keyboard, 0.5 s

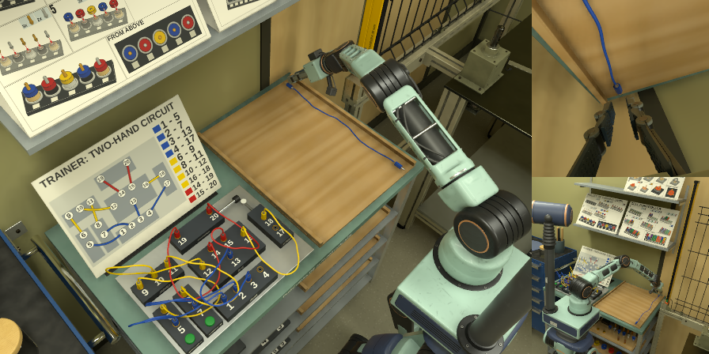R 115 1136 1283, -46 73 51, -75 -2 -66, 23. Base. Camera 1208, 1 80 61, 100 -1 0

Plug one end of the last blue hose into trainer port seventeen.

> a4 f6 w8 i1 q1
